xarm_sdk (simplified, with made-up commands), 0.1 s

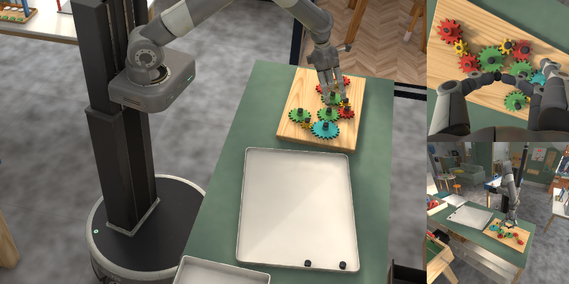R 578 450 111, 25 11 -96, 52 -85 4, 12, tips 0 -19 158, 30 95 176, 0 16 160, -30 94 176. Base. Camera 950 -1252 1350, -34 66 -67, 89 46 0
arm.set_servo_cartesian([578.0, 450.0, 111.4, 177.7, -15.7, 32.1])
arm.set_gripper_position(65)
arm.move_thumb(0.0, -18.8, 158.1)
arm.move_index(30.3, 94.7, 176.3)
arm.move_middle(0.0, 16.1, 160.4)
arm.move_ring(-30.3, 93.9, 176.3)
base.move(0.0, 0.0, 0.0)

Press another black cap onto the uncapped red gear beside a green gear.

arm.set_servo_cartesian([557.5, 495.8, 104.5, 177.8, -15.9, 32.2])
arm.set_gripper_position(0)
arm.move_thumb(0.0, -14.4, 155.8)
arm.move_index(30.3, 94.1, 176.5)
arm.move_middle(0.0, 9.6, 157.4)
arm.move_ring(-30.3, 94.5, 176.2)
base.move(0.1, 0.0, 0.0)
